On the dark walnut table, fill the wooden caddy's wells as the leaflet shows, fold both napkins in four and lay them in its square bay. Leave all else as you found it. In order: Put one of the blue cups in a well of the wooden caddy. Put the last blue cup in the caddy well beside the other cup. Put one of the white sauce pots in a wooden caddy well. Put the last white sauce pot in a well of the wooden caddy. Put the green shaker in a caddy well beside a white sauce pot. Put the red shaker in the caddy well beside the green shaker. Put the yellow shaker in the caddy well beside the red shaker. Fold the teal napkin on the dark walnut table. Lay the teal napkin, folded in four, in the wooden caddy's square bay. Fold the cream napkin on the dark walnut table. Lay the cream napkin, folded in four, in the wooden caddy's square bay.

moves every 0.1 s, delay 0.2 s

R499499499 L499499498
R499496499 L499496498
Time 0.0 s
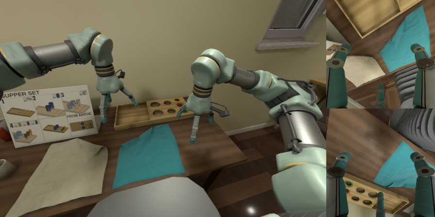C538 R532586331500600500403500475142t500418647i571541647m429541647e598548324 L448575345500600500597500525142t500582647i571459647m429459647e404524291 E486538

R499490499e499492501 L499491499e502493502
R500482498e499483501 L500482499e502484502
R500473498e499475501 L500473499e502476502
R500467498e499470500 L500466498e503470501
R500466498e498469501 L500466498e503471501
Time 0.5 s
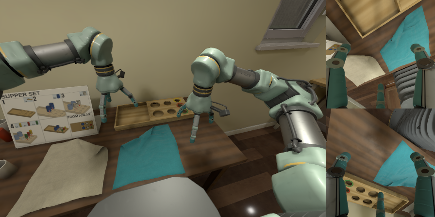C538 R532586331500600500403500475142t500418647i571541647m429541647e598547323 L448575345500600500597500525142t500582647i571459647m429459647e404523291 E486538

R499467499e498470501 L499468498e502471501
R499469499e498471501 L499469499e502472501
R499471499e499472501 L499471499e502473501
R499472499e499473501 L499472499e502475502
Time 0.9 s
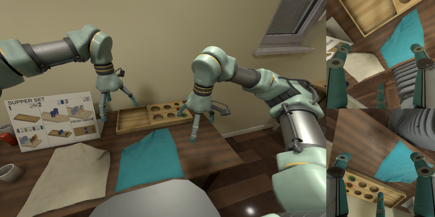C538 R532585331500600500403500475142t500418647i571541647m429541647e598546324 L449573345500600500597500525142t500582647i571459647m429459647e404522291 E486538

R500474498e499475501 L500475498e501477502
R500480498e500480501 L500480498e500480503
R500488498
R499495499
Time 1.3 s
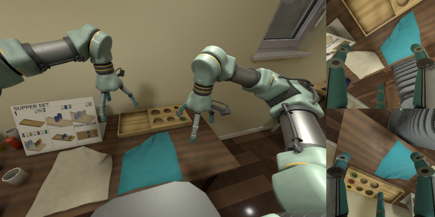C538 R532585331500600500403500475142t500418647i571541647m429541647e598546323 L449573345500600500597500525142t500582647i571459647m429459647e404522291 E486538

R499498499
hold
hold
hold
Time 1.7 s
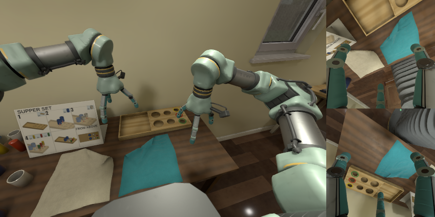C538 R532587331500600500403500475142t500418647i571541647m429541647e598549323 L449575345500600500597500525142t500582647i571459647m429459647e404524291 E486538

L494500494t500495500i495503500m505503500
L486504489500499500500t500488500i489506500m511506500
L472510480500497500500t500488500i490506500m510506500
L459515471500495500500t500491500i491505500m509505500
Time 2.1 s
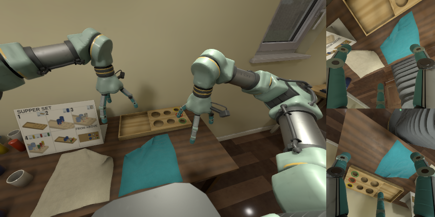C538 R532586331500600500403500475142t500418647i571541647m429541647e598548323 L447576344500600500597500526136t500576647i565462647m435462647e402525290 E486538

L450518464500494500500t500494500i490506500m510506500
L445520461500494500500t500495500i490506500m510506500
L444521460500494500500t500495500i491505500m509505500
L444522459500494500500t500493500i496502500m504502500
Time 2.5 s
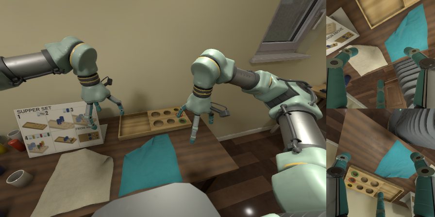C538 R532586331500600500403500475142t500418647i571541647m429541647e598548323 L433582334500600500595500531109t500565647i553470647m447470647e387529280 E486538

L444522460500494500500t500492500i496502500m504502500
L444522460500494500500t500492500i497502500m503502500
L445522460500494500500t500499500i494504500m506504500
L445522459500494500500t500489499i480512497m520512497
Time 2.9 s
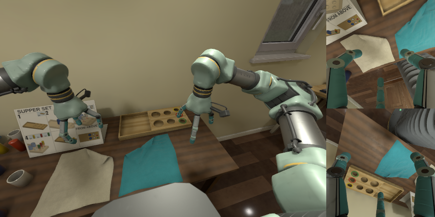C538 R532586331500600500403500475142t500418647i571541647m429541647e598548324 L414589321500600500593500538095t500556647i547473647m453473647e372535264 E486538

L444522459500494500500t500498500i500500499m500500499
L444522460499494500500t500499500i505497500m495497500
L445522460499494500500
L445521460499494500500
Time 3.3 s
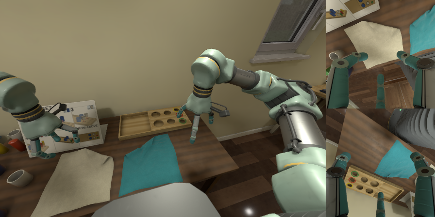C538 R532586331500600500403500475142t500418647i571541647m429541647e598548324 L396597308500600501590499544083t500552647i541476646m459476646e362541246 E486538

L445521460500494501500
L445521460500494501500
L445522460500494501500
L445522460500494500500
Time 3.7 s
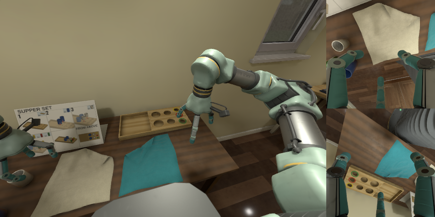C538 R532586331500600500403500475142t500418647i571541647m429541647e598548324 L378605295500600500587500550089t500553647i545474647m455474647e357548227 E486538

L445522460500494500500
L445522460500494501500
L445521460500494501500
L445521460500494501500
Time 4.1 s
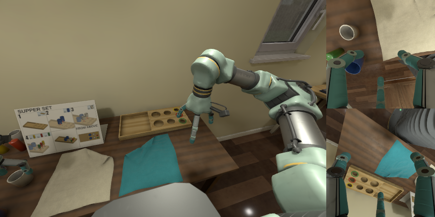C538 R532586331500600500403500475142t500418647i571541647m429541647e598548324 L359612282501600500583499556089t500553647i545474647m455474647e356555211 E486538

L447520461500494500500
L450519463500494501500
L460515471500495501500
L471511478
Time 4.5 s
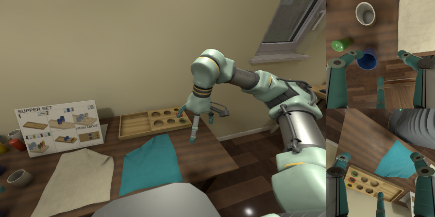C538 R532586331500600500403500475142t500418647i571541647m429541647e598548324 L342620269501600501579499562089t500553647i545474647m455474647e358559200 E486538

L484505488
hold
hold
L501498499
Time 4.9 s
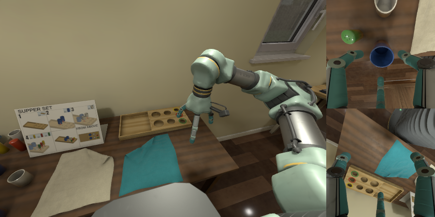C538 R532586331500600500403500475142t500418647i571541647m429541647e599548324 L334623264500600500577500564089t500553647i545474647m455474647e358560197 E486538

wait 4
L503497499
L503496499
hold
hold
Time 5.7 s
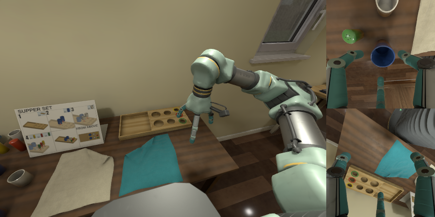C538 R532586331500600500403500475142t500418647i571541647m429541647e599548324 L334623264500600500577500564089t500553647i545474647m455474647e359560197 E486538

hold
L502500500
L504503501
L506510502
L508516502
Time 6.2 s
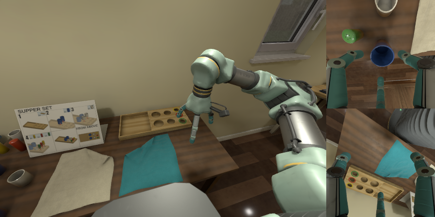C538 R532586331500600500403500475142t500418647i571541647m429541647e598548324 L334623264500600500577500564089t500553647i545474647m455474647e358560197 E486538

L506521502
L504522500
L502522500
L501520499
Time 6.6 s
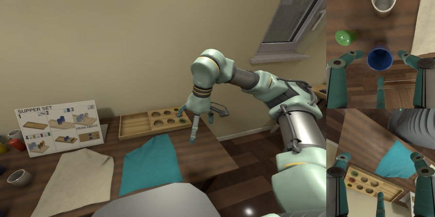C538 R532586331500600500403500475142t500418647i571541647m429541647e598548324 L336629265500600500577500564089t500553647i545474647m455474647e358560198 E486538

L501515499
L501510499500500500500
hold
hold
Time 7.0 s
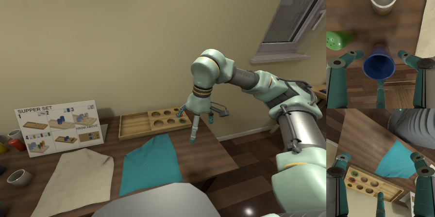C538 R532586331500600500403500475142t500418647i571541647m429541647e599548324 L336635265500600500577500564089t500553647i545474647m455474647e358560199 E486538

hold
Lt500496500i496502500m504502500
Lt500495500
Li496502500m504502500
Lt500495500i496502500m504502500
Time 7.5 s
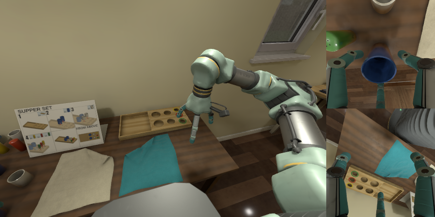C538 R532586331500600500403500475142t500418647i571541647m429541647e598548324 L336636265500600500577500564086t500551647i544475647m456475647e358560200 E486538

Lt500495500i496503500m504503500
Lt500495500i496503500m504503500
Lt500495500i496502500m504502500
Lt500495500i496502500m504502500
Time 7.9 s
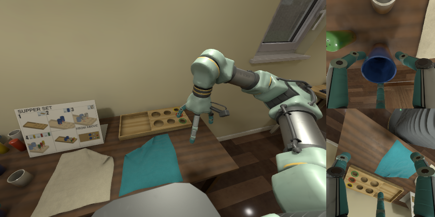C538 R532586331500600500403500475142t500418647i571541647m429541647e599548324 L336636265500600500577500564075t500545647i539477647m461478647e358560200 E486538

Lt500495500i495502500m504502500
Lt500494500i499500500m504502500
Lt500496499i495503499m505503499
Lt500488496i484510495m516509495
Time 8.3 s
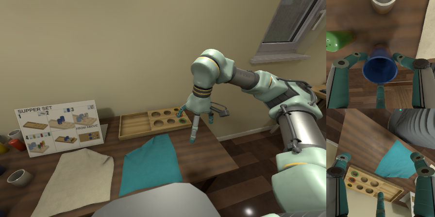C538 R532586331500600500403500475142t500418647i571541647m429541647e599548324 L336636265500600500577500564066t500539647i537479647m464479647e358560200 E486538

Lt500480493i473516490m526515490
Lt500477493i471517489m528517489
Lt500478493m528516489
L502495500
L502490500
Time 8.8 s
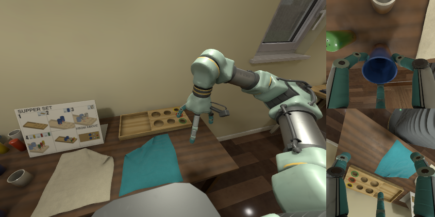C538 R532586331500600500403500475142t500418647i571541647m429541647e599548324 L336636265500600500577500564063t500537646i536480646m466480646e358560199 E486538

L501478499
L501465499
L501456499
L501452499
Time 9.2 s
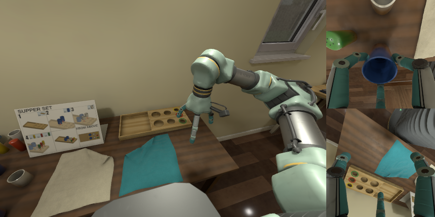C538 R532586331500600500403500475142t500418647i571541647m429541647e599548324 L336631265500600500577500564063t500537646i536480646m466480646e358560198 E486538

L501451499
L501450499
L502451500
L502453500
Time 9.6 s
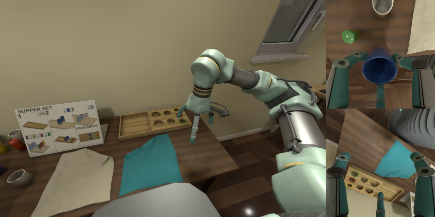C538 R532586331500600500403500475142t500418647i571541647m429541647e599548324 L336616265500600500577500564063t500537646i536480646m466480646e358559197 E486538

L502461500
L501471499
L501482499
hold
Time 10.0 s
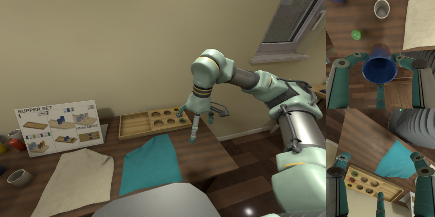C538 R532586331500600500403500475142t500418647i571541647m429541647e599548324 L336603265500600500577500563063t500537646i536480646m466480646e358557199 E486538

hold
hold
hold
B500499497
B500496486
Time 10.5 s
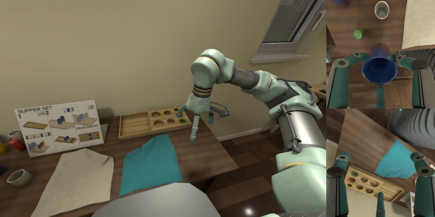C538 R532586331500600500403500475142t500418647i571541647m429541647e599548324 L336601265500600500577500564063t500537646i536480646m466480646e358557199 E486538

B501491472
Li471515489m528515490 B501487457
B501484446
B501481436
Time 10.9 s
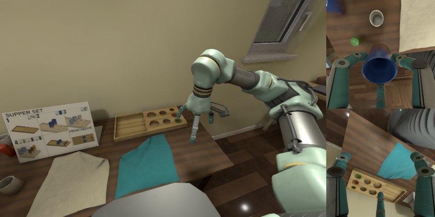C538 R533586332500600500403500475142t500418647i571541647m429541647e600549324 L337602265500600500577500564063t500537646i536480646m466480646e359557200 E486538

B501479431
B501478428
B501478429
B501479432
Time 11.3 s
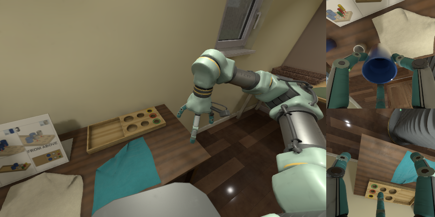C538 R532586331500600500403500475142t500418647i571541647m429541647e599548324 L336601265500600500577500564063t500537646i535479646m466480646e358557199 E486538

B501482440
B501485450
B501489462
B501493476
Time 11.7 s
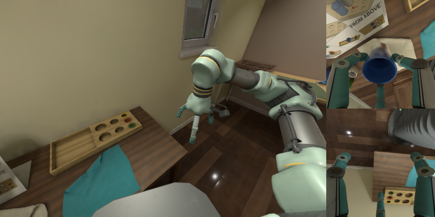C538 R532586331500600500403500475142t500418647i571541647m429541647e598548324 L336601264500600500577500564063t500537646i535479646m466480646e357557199 E486538

B501497490
B502499491
B506497479
B510494463
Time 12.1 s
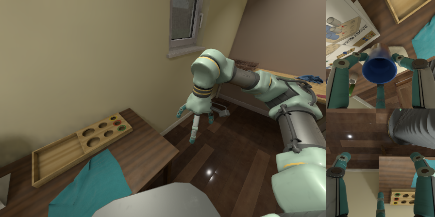C538 R532586331500600500403500475142t500418647i571541647m429541647e598548324 L336601265500600500577500564063t500537646i535479646m466480646e358557199 E486538

B514492450
B516490440
Li471516489m528514489 B518488433
B519488429
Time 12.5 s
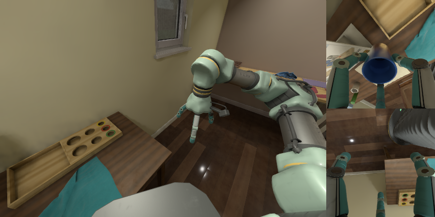C538 R532587332500600499403500475142t500418647i571541647m429541647e596549325 L337601265500600500577500563063t500537646i535479646m466480646e359557195 E486538

B519488428
B518488430
B517489436
B515491444
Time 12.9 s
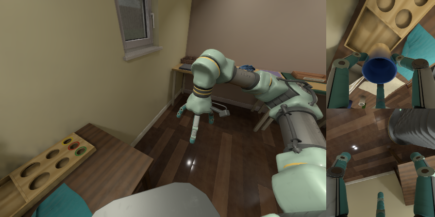C538 R532586331500600500403500475142t500418647i571541647m429541647e599548324 L336601264500600500577500564063t500537646i535479646m466480646e358557199 E486538

B512493456
B508495469
B504498484
hold
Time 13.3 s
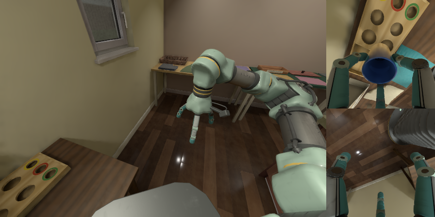C538 R532586331500600499403500475142t500418647i571541647m429541647e598548323 L336601264500600500577500564063t500537646i535479646m466480646e358557198 E486538

hold
hold
hold
hold
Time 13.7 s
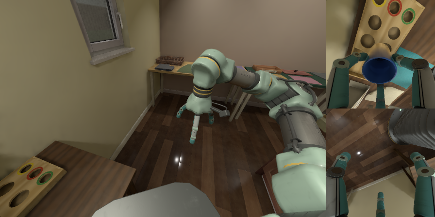C538 R532586331500600500403500475142t500418647i571541647m429541647e599548325 L336601265500600500577500564063t500537646i535479646m466480646e358557199 E486538

hold
hold
hold
hold
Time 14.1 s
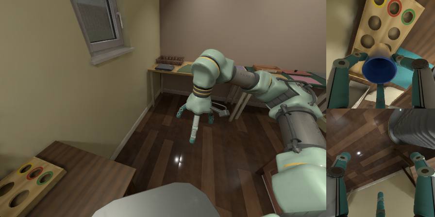C538 R532586331500600500403500475142t500418647i571541647m429541647e599548324 L336601265500600500577500564063t500537646i535479646m466480646e358557199 E486538

E508501
E528504
E558509
E590514
